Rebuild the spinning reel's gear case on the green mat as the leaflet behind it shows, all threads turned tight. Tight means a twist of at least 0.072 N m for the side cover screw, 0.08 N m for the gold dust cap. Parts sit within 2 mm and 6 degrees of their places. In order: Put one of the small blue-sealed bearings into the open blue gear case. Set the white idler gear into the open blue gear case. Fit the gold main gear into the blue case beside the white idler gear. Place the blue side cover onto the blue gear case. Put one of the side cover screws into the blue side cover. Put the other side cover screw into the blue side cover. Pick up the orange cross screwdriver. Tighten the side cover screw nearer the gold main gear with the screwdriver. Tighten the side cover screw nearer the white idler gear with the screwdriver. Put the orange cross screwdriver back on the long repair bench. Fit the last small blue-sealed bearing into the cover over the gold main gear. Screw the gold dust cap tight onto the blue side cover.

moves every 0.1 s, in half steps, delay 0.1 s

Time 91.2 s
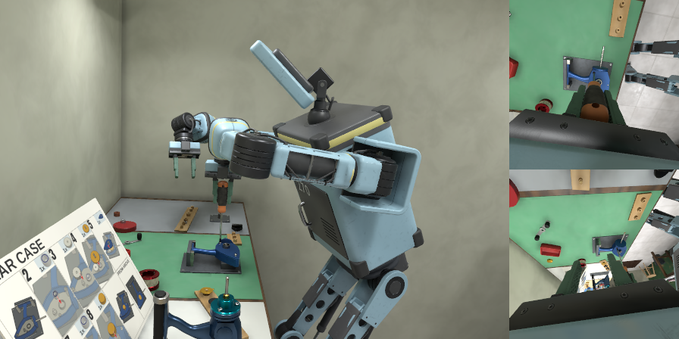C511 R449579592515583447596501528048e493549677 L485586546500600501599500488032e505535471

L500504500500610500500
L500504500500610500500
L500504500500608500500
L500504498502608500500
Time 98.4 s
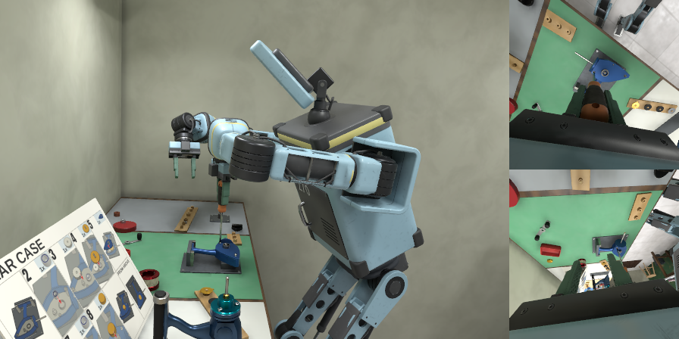C511 R449579592515583447596500528048e493549677 L485585546501600501551500414032e505536471

L500500498500384500500e504480497
L500500498498384500500
L500498500500386500500
L500500500500386500500
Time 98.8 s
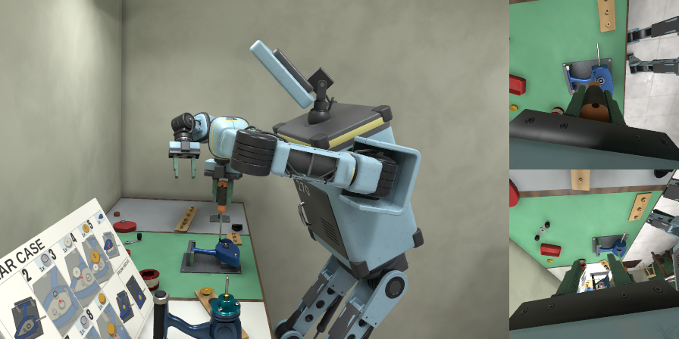C511 R449579592515583447596500528048e493549677 L485585546500600501599500485032e506532471

L500500498500384500500
L500500498500384500500
L500498498498382500500
L500500500498384500500e503478506
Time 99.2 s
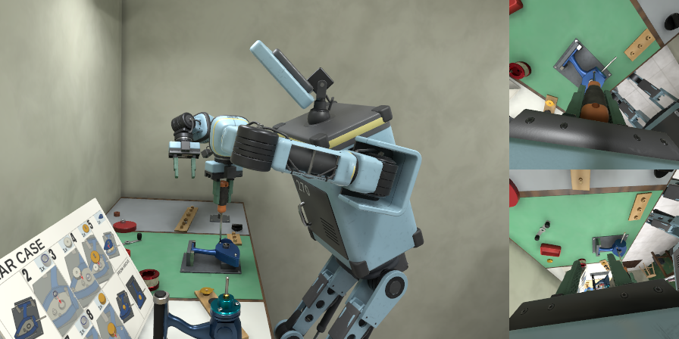C511 R449579592515583447596501528048e493549677 L485585546499600501574500567032e506530471

L500500500500384500500
L502502500500384500500
L502502500500384500500
L502506500498384498500e505474507
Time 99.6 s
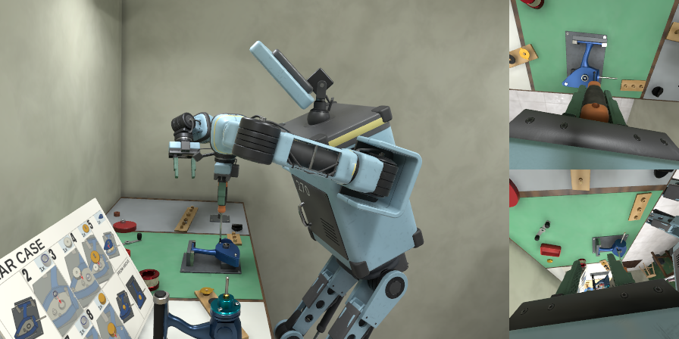C511 R449579592515583447596501528048e492549677 L485585546499600500496499600032e507525471

L500508500498392498500
L502508500498432498500
hold
hold
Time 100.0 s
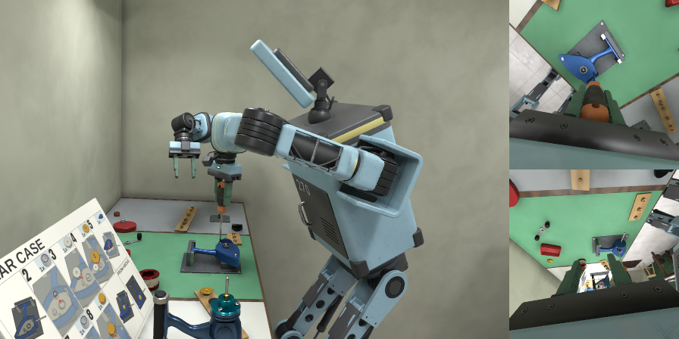C511 R449579592515583447596501528048e493549677 L486586546499600500430500571032e508521473

L500506498500500498500
L500506498500508498500
L500504498500546500500
L500504498500588500500
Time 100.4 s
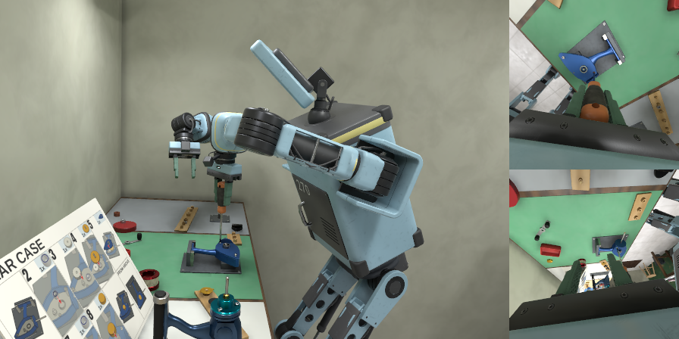C511 R449579592515583447596501528048e493549677 L485586546500600500429500570032e508521473

L500504498500606498500
L500504500500608498500
L500504500500610500500
L500504500500610500500
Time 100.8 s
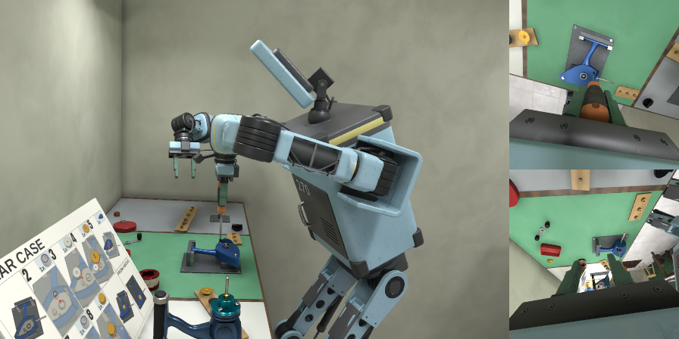C511 R449579592515583447596501528048e493549677 L485586546499600500495500600032e507525472

L500504498500610500500
L500504500500610498500
L500504500500610498500e498514498
L500504500500610500500
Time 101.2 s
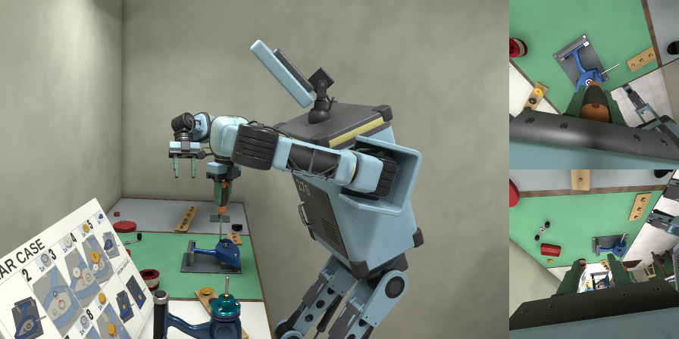C511 R449579592515583447596501528048e493549677 L485586546500600501570500572032e506530471

L500504500500610500500
L500504500500610500500
L500504500500610500500
L500504500500610500500
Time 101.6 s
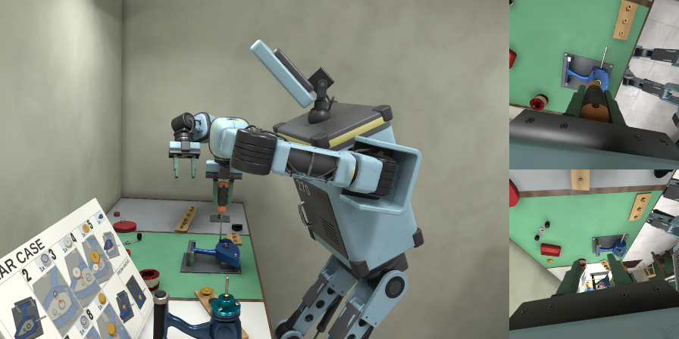C511 R449579592515583447596501528048e493549677 L485586546500600501600500499032e505533471

L500504500500612500500
L500504500500610500500
L500504500500610500500
L500504500500610498500e500506498
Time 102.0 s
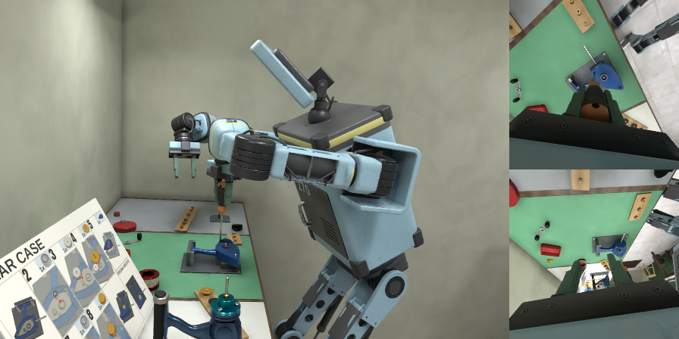C511 R449579592515583447596501528048e493549677 L486586546501600501567500426032e505536472

L500504498500610498500
L502504498502610500500
L502504500502610500500
L500504500500610500500
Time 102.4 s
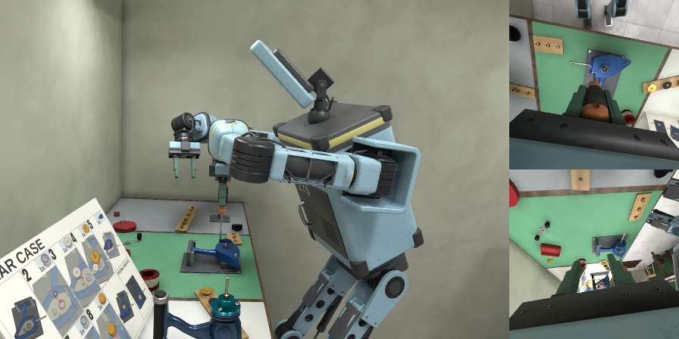C511 R449579592515583447596501528048e493549677 L486586546501600500491500400032e505537472

L500504500500612498500
L500504500500604498500
L502500500500564500500
L502496500500516500500
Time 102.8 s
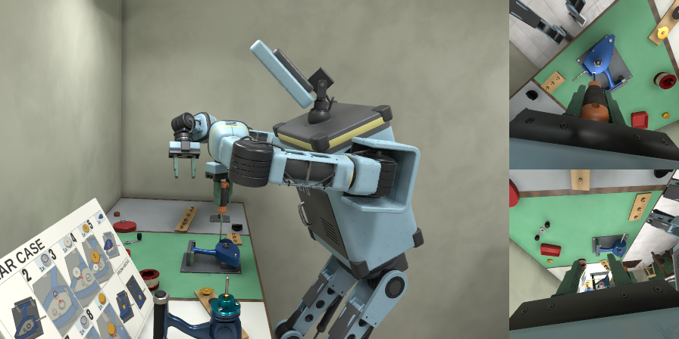C511 R449579592515583447596501528048e493549677 L486586546501600499423500437032e504539472

L500494500500460498500
L500494500500416498500e502488498
L500498500500398500500
L500500500500392500500
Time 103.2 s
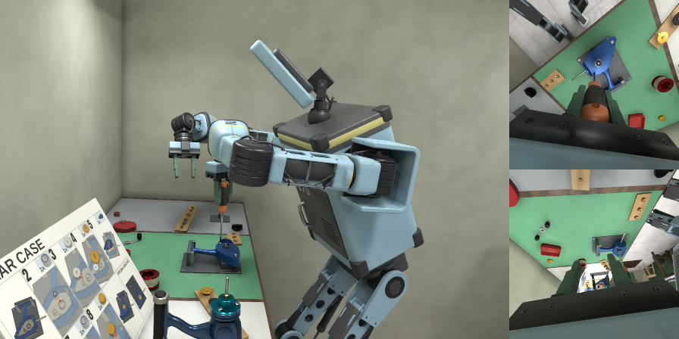C511 R449579592515583447596501528048e493549677 L486585546501600500439500420032e504538472

L498500500500392500500
L498500500500394500500
L498500500500392500500e502484500
L500498500498392500500
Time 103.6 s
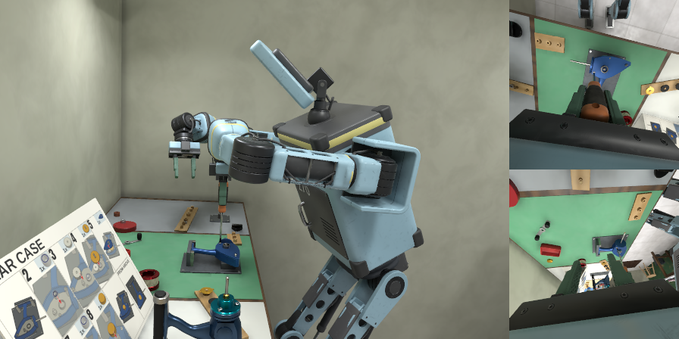C511 R449579592515583447596501528048e493549677 L486585546501600501516500401032e505537472

L500498500498394500500
L500500500500394500500
L498500498500392500500
L498500498500392500500
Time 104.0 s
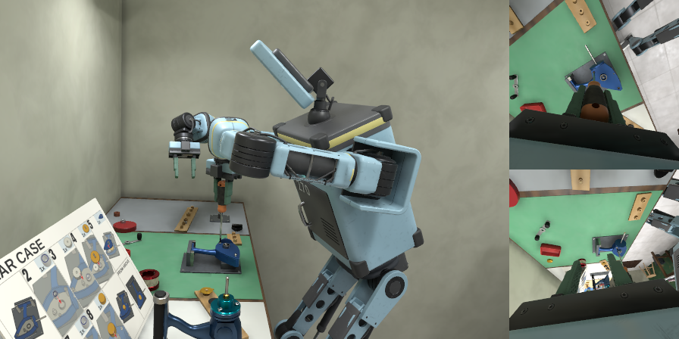C511 R449579592515583447596501528048e493549677 L485585546501600501583500445032e505534471

L500502500500394500500
L502504500498392500500e504484497
L500504498498392500500
L500506498498400500500
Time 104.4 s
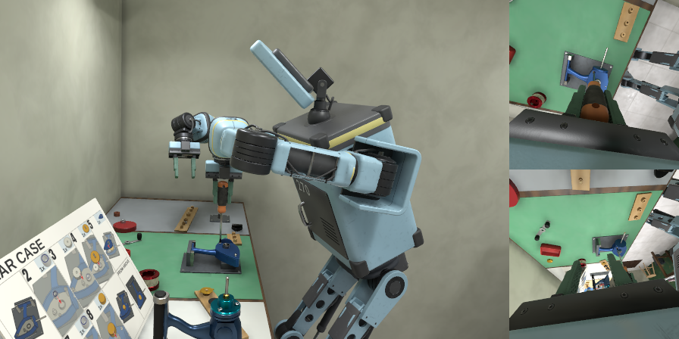C511 R449579592515583447596501528048e493549677 L485586546500600501597499524032e506531471

L500506498498438500500
hold
hold
hold
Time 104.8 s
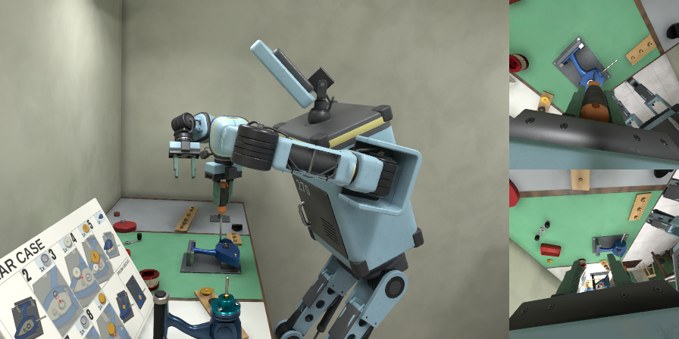C511 R449579592515583447596501528048e493549677 L485586546500600501575499566032e506530471

L502504500498546500500
L502502500500592500500e498508500
L502502500500610500500
L502502500500612500500
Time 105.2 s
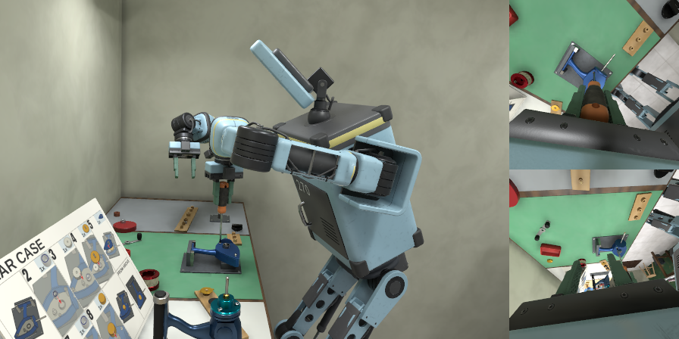C511 R449579592515583447596501528048e493549677 L485586546499600501592500538032e506530471

L502502500500612500500
L502502500500612498500
L500502500498610498500
L502504500498610498500e498508502
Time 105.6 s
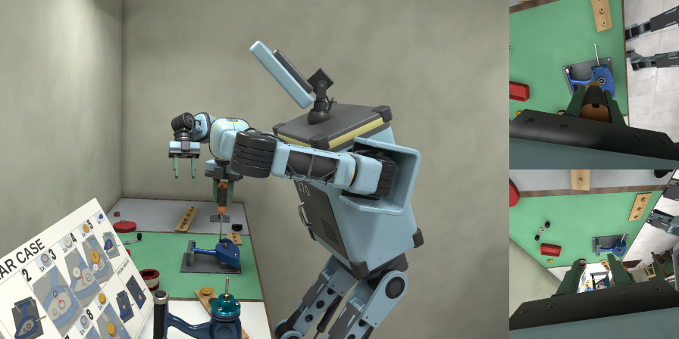C511 R449579592515583447596501528048e492549677 L486586546500600502590501456032e505534471

L502504500500610498500
L502504498500610498500
R500500500 L500500500500496500500
hold
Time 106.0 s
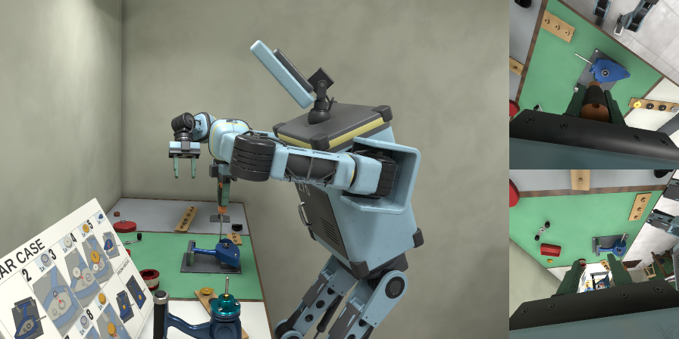C511 R449579592515583447596501528048e493549677 L486586546501600501528501404032e505536471

hold
hold
hold
L502480498500484500500
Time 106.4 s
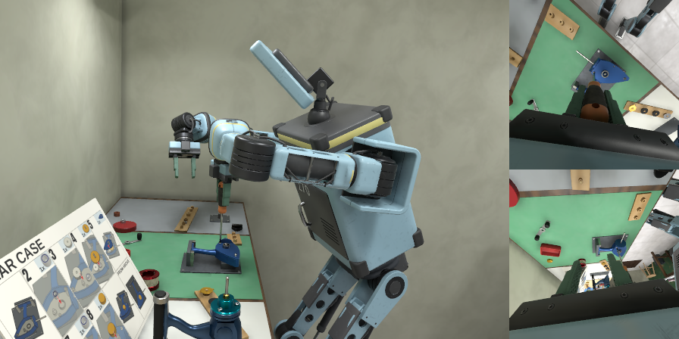C511 R449579592515583447596501528048e493549677 L486586546500600501548501412032e505536471

L503462493500466500500
L508454486500434500500
L513478481498406498500e511470482
L513492479498394498500e512474478
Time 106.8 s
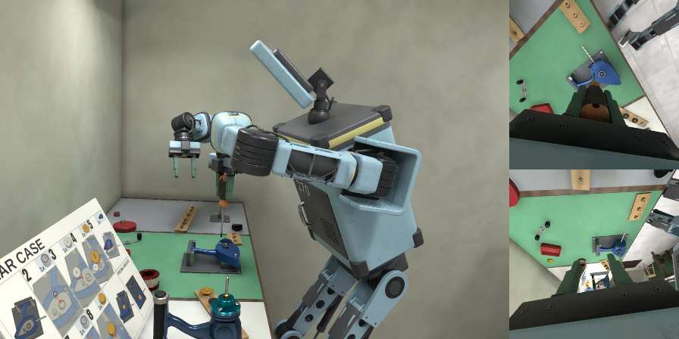C511 R449578592515583447596501528048e493549677 L487580544500600501577501436032e506532470

L513496479500392500500e513476479
L512498478500390500500
L512498478500390500500
L515500479498388500500
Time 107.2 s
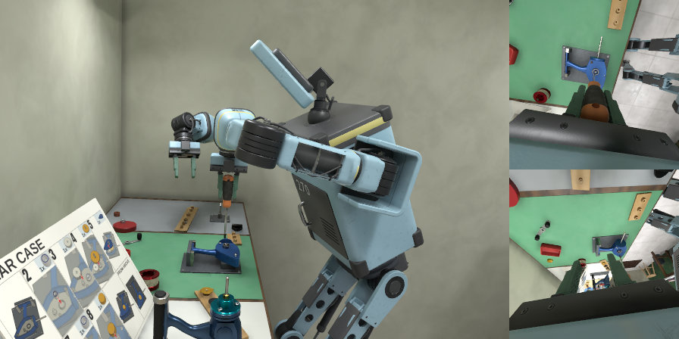C511 R449578592515583447596501528048e493549677 L490579539500600501599500514032e509527465

L513500479498390500500
L513498479500390500500e517474481
L512498478500388500500e519470480
L513498479500390500500e518472485
